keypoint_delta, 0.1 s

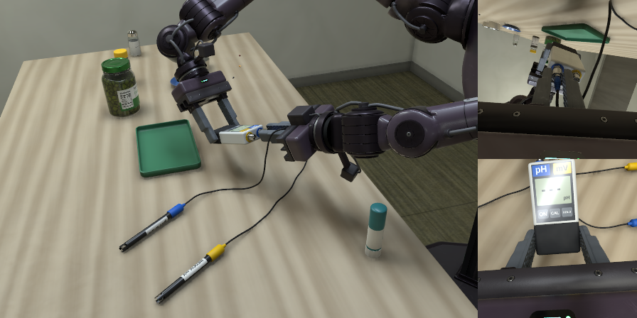R -56 477 847, 44 71 -55, -72 -9 -69, 54. L 33 443 776, -67 34 66, -65 17 -74, 14. Camera 565, -3 54 84, 100 5 0

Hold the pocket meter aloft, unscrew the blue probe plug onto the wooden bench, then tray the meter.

R500500500493498494508500507 L499500499510499510491502490
